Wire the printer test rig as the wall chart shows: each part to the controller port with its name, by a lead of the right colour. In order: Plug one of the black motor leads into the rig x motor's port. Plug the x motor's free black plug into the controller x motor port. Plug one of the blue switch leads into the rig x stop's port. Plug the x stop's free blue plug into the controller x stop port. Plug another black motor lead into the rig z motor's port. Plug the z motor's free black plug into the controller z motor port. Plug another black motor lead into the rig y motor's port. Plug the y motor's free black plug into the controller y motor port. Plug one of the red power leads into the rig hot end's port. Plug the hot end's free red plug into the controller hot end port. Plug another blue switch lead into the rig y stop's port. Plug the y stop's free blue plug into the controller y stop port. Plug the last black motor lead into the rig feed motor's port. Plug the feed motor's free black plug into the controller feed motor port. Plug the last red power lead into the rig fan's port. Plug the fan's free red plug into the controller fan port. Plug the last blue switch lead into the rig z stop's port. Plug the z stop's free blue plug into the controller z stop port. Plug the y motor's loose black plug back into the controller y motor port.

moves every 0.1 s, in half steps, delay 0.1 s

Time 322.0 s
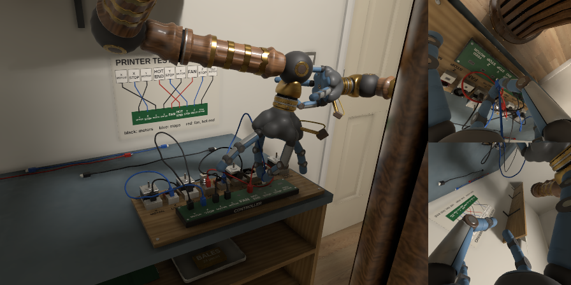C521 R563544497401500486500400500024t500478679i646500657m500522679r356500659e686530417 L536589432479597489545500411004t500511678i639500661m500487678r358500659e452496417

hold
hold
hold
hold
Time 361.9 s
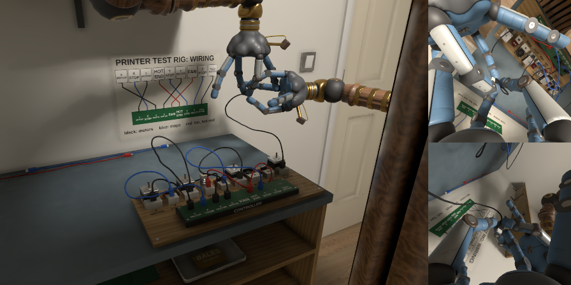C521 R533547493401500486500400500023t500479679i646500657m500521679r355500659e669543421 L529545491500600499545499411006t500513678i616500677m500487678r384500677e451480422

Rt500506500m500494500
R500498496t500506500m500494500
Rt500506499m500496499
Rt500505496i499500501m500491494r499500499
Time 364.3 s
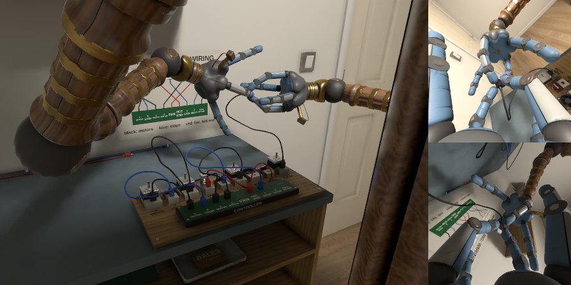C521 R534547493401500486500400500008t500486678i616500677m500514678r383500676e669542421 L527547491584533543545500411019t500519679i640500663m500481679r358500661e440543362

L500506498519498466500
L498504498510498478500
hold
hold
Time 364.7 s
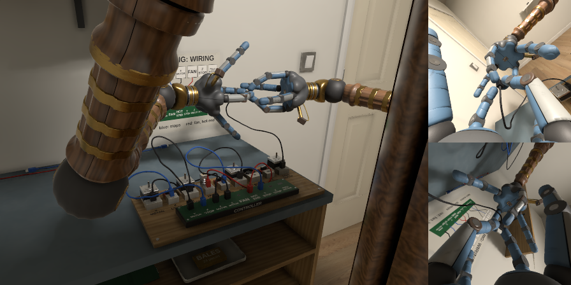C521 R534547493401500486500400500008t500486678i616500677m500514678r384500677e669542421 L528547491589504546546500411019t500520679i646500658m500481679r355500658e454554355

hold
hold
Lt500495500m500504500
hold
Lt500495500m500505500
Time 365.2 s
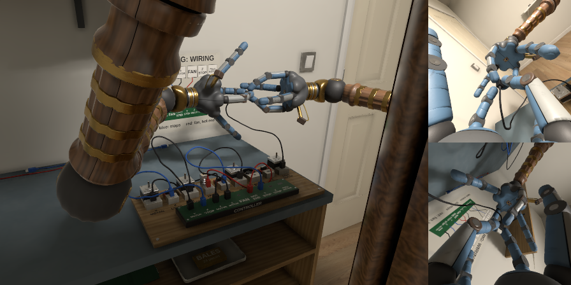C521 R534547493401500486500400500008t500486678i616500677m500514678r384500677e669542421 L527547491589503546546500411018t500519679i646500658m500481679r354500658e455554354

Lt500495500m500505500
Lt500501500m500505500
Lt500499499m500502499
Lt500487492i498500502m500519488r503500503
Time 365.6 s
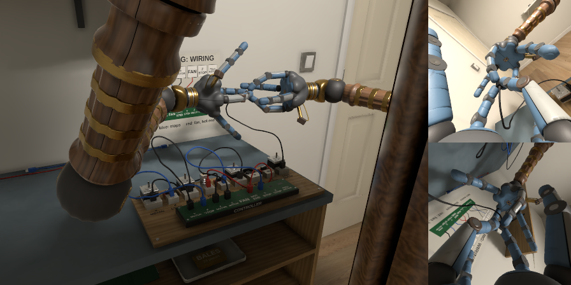C521 R534547493401500486500400500008t500486678i616500677m500514678r384500677e669542421 L527547491589503546546500411010t500515679i646500658m500486680r354500658e455554354

Lt500473482i494500505m500534473r508500506
Lt500467475i491500508m500543461
Li492500507m500542462r508500506
Li492500506m500542463r508500506
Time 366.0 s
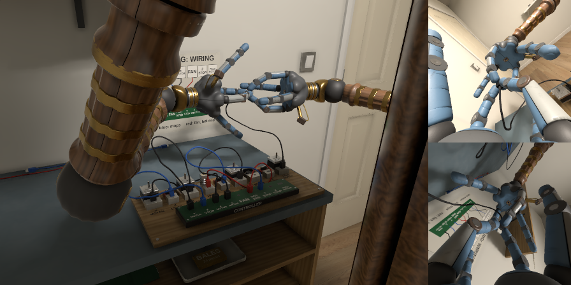C521 R533547493401500486500400500008t500486678i616500677m500514678r384500677e669542421 L528547491589503546546500411005t500512678i641500662m500488678r361500663e455554354

Lt500469477i492500506r508500505
Li494500504r508500505
Lr508500505
Lr508500505
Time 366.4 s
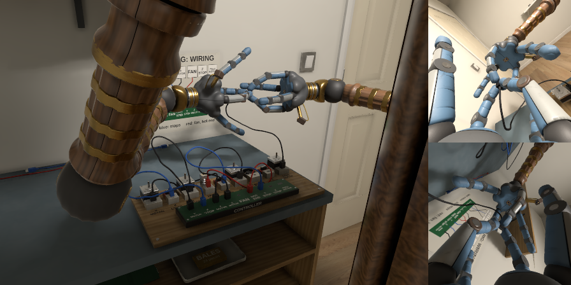C521 R533547493401500486500400500008t500486678i616500677m500514678r384500677e669542421 L528547491589503546546500411005t500512678i629500671m500488678r371500670e455554354

Li507500495r493500494
Li507500494r492500494
Li507500494r491500493
Li506500494r490500492
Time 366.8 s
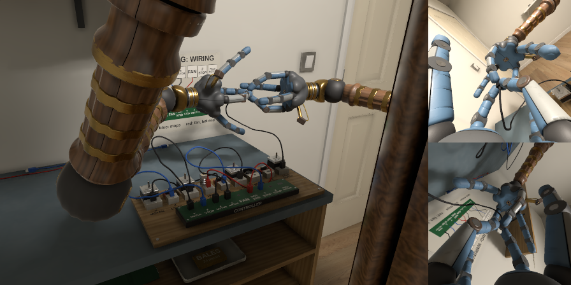C521 R533547493401500486500400500008t500486678i616500677m500514678r384500677e669542421 L528547491589503546546500411005t500512678i634500667m500488678r370500668e455554354

Li506500494
Li503500496
hold
hold
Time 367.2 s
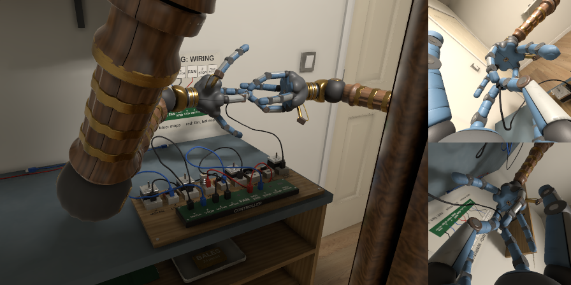C521 R533547493401500486500400500008t500486678i616500677m500514679r384500677e669542421 L528547491589503546546500411005t500512678i640500661m500488678r361500661e455554354

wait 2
Rt500511493m500481488
Rt500501500m500499500
Rt500499500m500501500
Rt500499500m500502500
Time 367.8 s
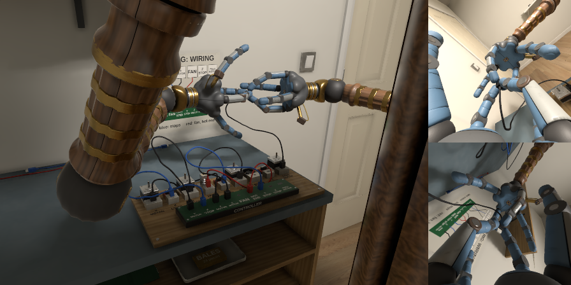C521 R533547493401500486500400500011t500485679i616500677m500515679r384500677e669542421 L527547491589503546546500411005t500512678i639500661m500488678r360500661e455554354

Rt500498499m500501499
Rt500498499m500502499
Rt500495499i512500493m500505499r488500494
Rt500496501i517500490m500505500r480500489
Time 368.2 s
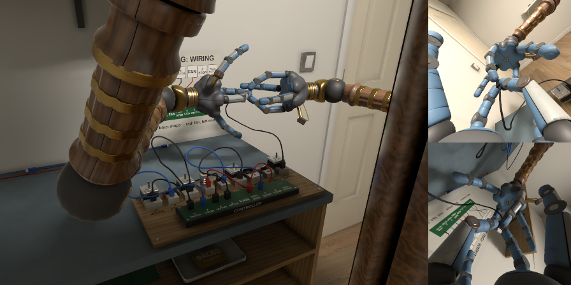C521 R534547493401500486500400500017t500482678i618500676m500518678r382500676e669542421 L527547491589503546546500411005t500512678i639500661m500488678r360500661e455554354

Rt500497501i521500487r480500488
Ri516500489r483500488
R504498498i512500491r488500491
R514498498i509500493
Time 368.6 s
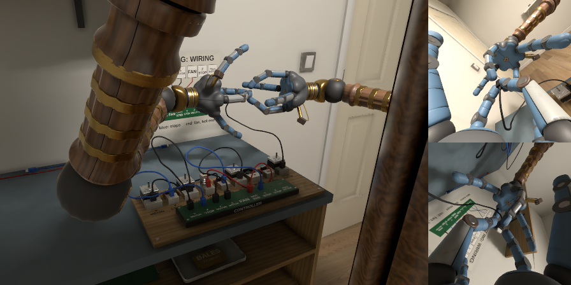C521 R534547493401500486500400500024t500479679i640500662m500522679r358500661e669542421 L527547491589503546546500411005t500512678i639500661m500488678r360500661e455554354

R536498503r496500496
R564498505e524490486
R592498510r499500499e534482483 L500498494496500508500
R614496514r497500497e538478479 L502496492490500522500
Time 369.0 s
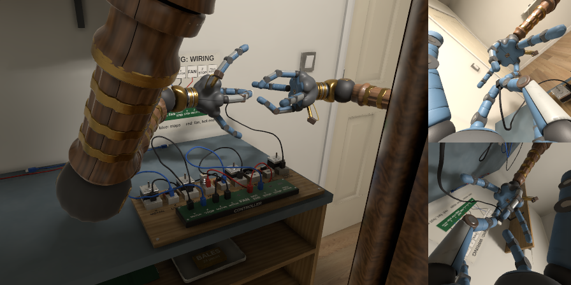C521 R548548495401500487500400500024t500479679i646500658m500522679r358500662e674540417 L528548491588506546546500411005t500512678i639500661m500488678r360500660e453554355

R618492520r497500497e536476487 L504492490481502536500e441458529
R606488528r495500496e530476503 L504490490475502548500e447454547
R591484532e524474512 L506492490473502556500e465452563
R570484527r495500496e516478516 L506492490471500557500e481450580
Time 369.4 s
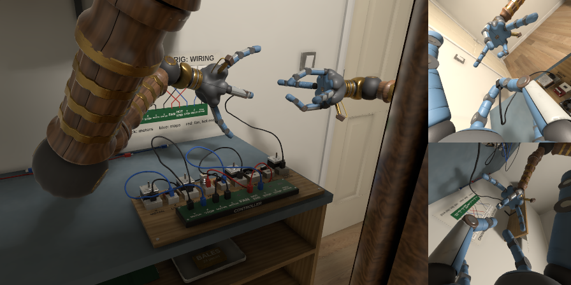C521 R571545501401500487499400500024t500479679i646500658m500522679r357500660e682535415 L528548489581543541545500411005t500512678i639500661m500488678r360500660e443545363

R548486519r496500496e510482516 L506492490471500557500e476430596
R532488513r498500498e506488514 L508492488471500559500e470404611
R516492506 L512494482469500561500e480388624
L519500470469500561500e502390622
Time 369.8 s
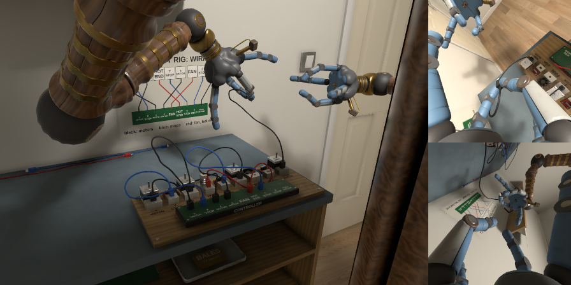C521 R579544505401500487499400500024t500479679i646500658m500522679r354500657e684532416 L529548487557577529546500411005t500512678i639500661m500488678r360500660e439532379

L533510443475500552500e518422592
L546522413479502540500e527460559
L554530393481502532500e533486539
L556534385483502530500e541498533
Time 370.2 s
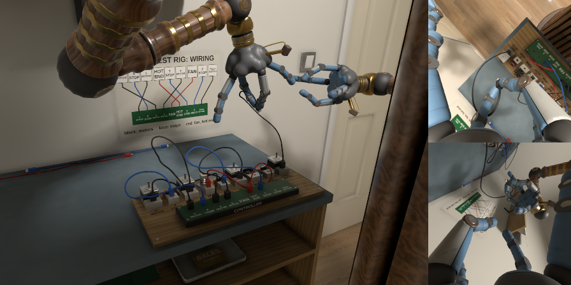C521 R579544505401500486500400500024t500479679i646500658m500522679r354500657e684532416 L536552472525596513546500411005t500512678i639500661m500488678r360500660e441516398

L558538383485502528500e537480541
L558540383486502526500e533448557
L556542387484502526500e539436565
L550548395484500524500e553448561
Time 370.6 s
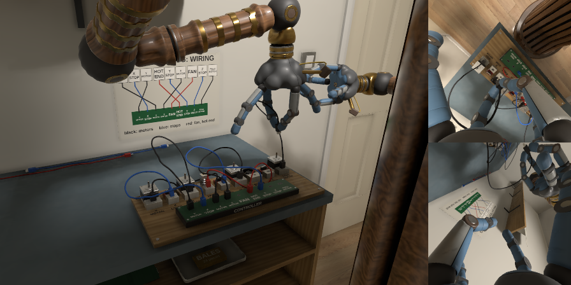C521 R579543505401500486500400500024t500479679i646500658m500522679r354500657e684532416 L550562445501600503545502411004t500512678i639500661m500488678r360500660e451507411

L535566423488500516500e547490531
L521584452492502508500e534526503
L506592478e518538486
L496586498496500500500e506536482
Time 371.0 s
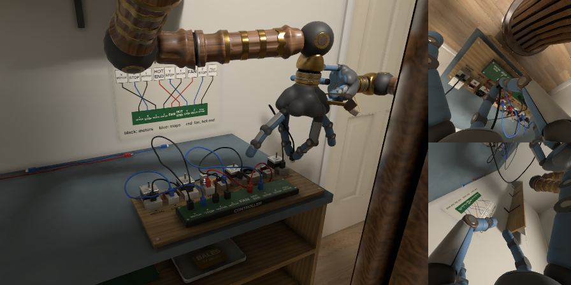C521 R579543505401500486500400500024t500479679i646500658m500522679r354500657e684532416 L555579434492600497545501411004t500512678i639500661m500488678r360500660e458509414

L486560522e498520488
L479534538500500498500e492502496
L479514536
L484504526
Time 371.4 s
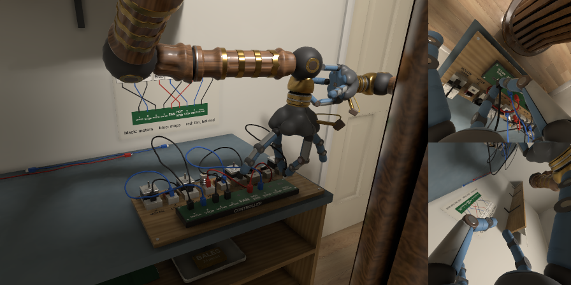C521 R579544505401500486500400500024t500479679i646500658m500522679r354500657e684532416 L551589440492600496546500411004t500512678i639500661m500488678r360500660e458511412

R500498496 L492500512
hold
hold
hold
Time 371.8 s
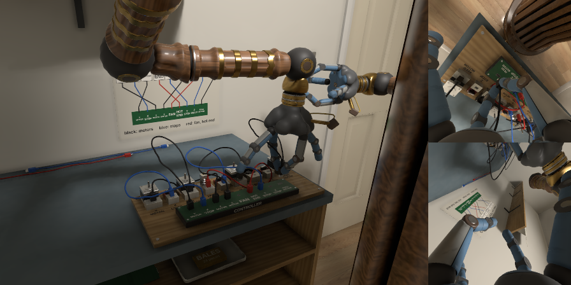C521 R579544505401500486500400500024t500479679i646500658m500522679r354500657e684532416 L550589443493600496545500411004t500512678i639500661m500488678r360500660e457510412

L500510500
L500520500
L500522498
L500518498
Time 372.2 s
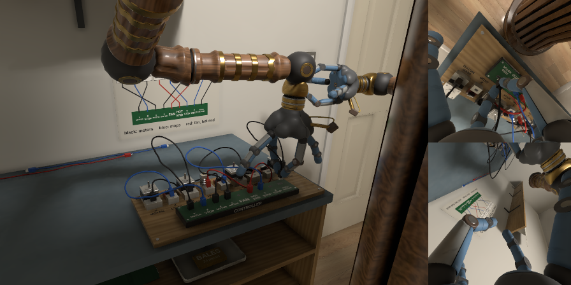C521 R579544505401500486500400500024t500479679i646500658m500522679r354500657e684532416 L550593443493600496545500411004t500512678i639500661m500488678r360500660e457512412

L500512498
L500510498
L500510498
L500508496
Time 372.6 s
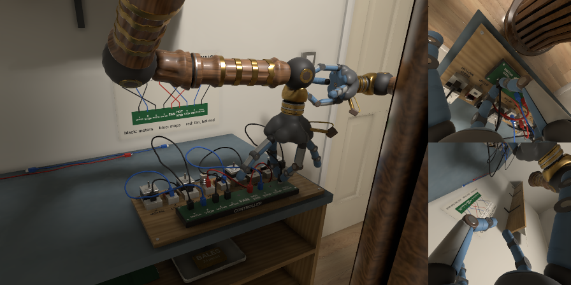C521 R579544505401500486500400500024t500479679i646500658m500522679r354500657e684532416 L550595443493600496545500411004t500512678i639500661m499488678r360500660e458513411

hold
hold
hold
L500508496
L500512496
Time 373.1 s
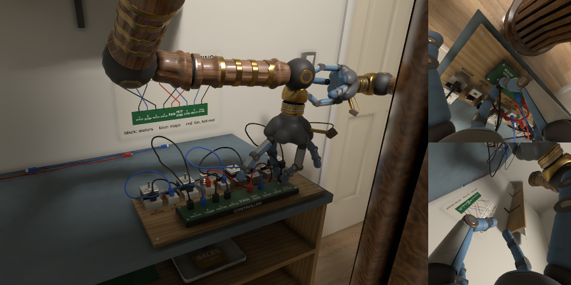C521 R579544505401500486500400500024t500479679i646500658m500522679r354500657e684532416 L550595443493600496545500411004t500512678i639500661m499488678r360500660e458513411

L498514496
L498516496
hold
hold
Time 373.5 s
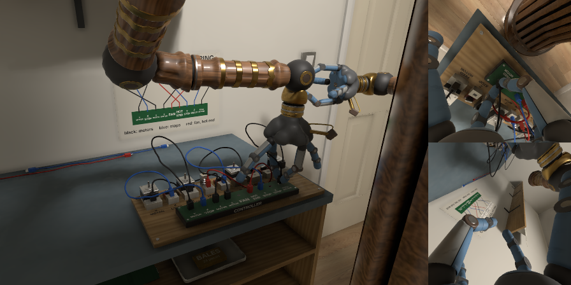C521 R579544505401500486500400500024t500479679i646500658m500522679r354500657e684532416 L550597443493600496545500411004t500512678i639500661m499488677r360500660e458514411

hold
hold
L500500498t500504500i507500496m501504496r494500497e504492508
L500496498t500512502m501488502e504490508
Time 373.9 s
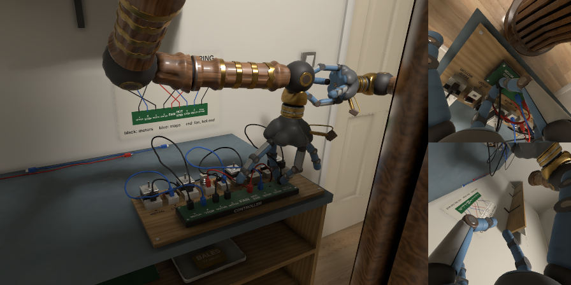C521 R579544505401500486500400500024t500479679i646500658m500522679r354500657e684532416 L550597443493600496545500411005t500512678i639500661m499488677r359500660e458514411

L500496496t500513502m501486502e504496504
L500494496500500500500t500510501i501500500m501486502e504500502
L498488496t500501500m500496501
L500478498t500497499m500502500
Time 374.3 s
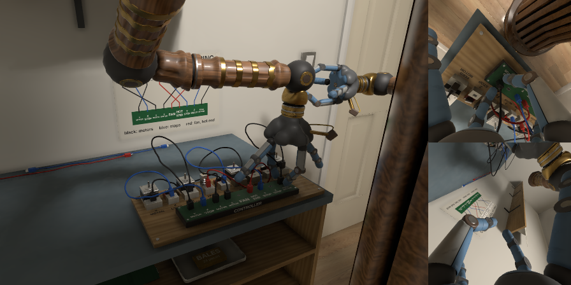C521 R580544505401500486500400500024t500479679i646500658m500522679r354500657e684532416 L550596443493600496545500411031t500525679i647500657m500475679r354500657e458513411

L512470504t500496500m500504500
L526464510
L526458510502500498500t500499500
L520452508504500494500e502480512
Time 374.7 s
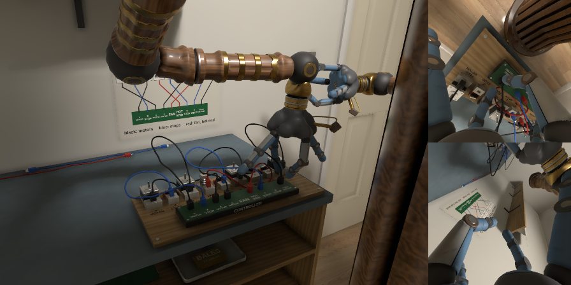C521 R579544505401500486500400500024t500479679i646500658m500522679r354500657e684532416 L553590444493600496545500411024t500522679i646500658m500478679r354500657e460511414

L508448502504500490500e486480504
L500450498504500488500
L498468496504500492500
hold
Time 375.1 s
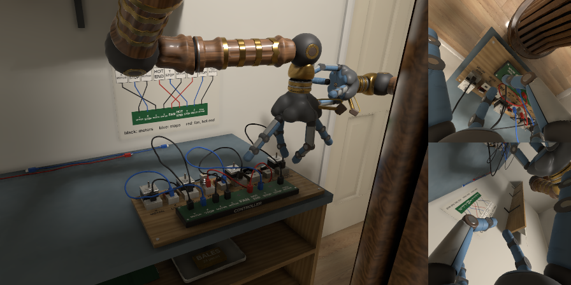C521 R580544505401500486500400500024t500479679i646500658m500522679r354500657e684532416 L556580446499600499545500411023t500521679i646500658m500478679r354500657e457508414

hold
hold
hold
hold
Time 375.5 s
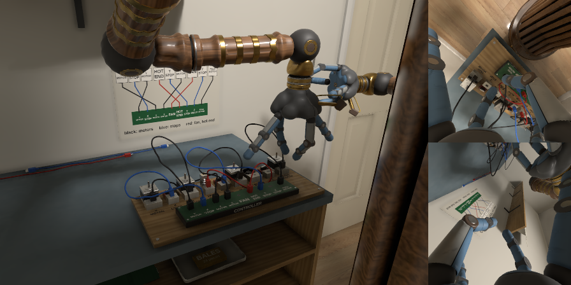C521 R580544505401500486500400500024t500479679i646500658m500522679r354500657e684532416 L556578446500600500545500411023t500521679i646500658m500478679r354500657e457508414

Lt500501500i502500497m500499500r496500496
Li486500511r512500510
Li482500513r517500514
Li482500513r517500514
